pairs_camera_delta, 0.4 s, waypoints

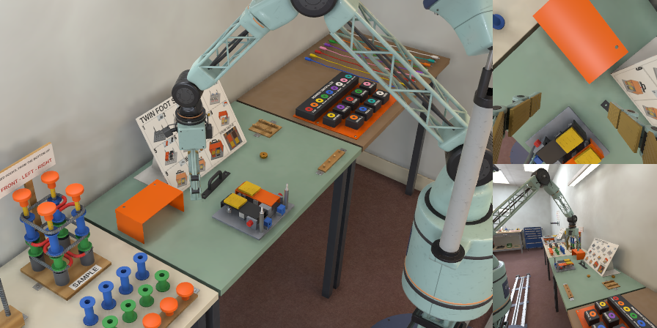R -163 56 2118, 0 81 59, -11 -59 80, 132. Base. Camera 1443, 1 -81 -59

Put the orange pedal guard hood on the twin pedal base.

position x=-77 y=+5 z=-10 rotation rx=+0.2 ry=-20.7 rz=-13.9 | base forward=+0 left=+0 turn_left=+0.0
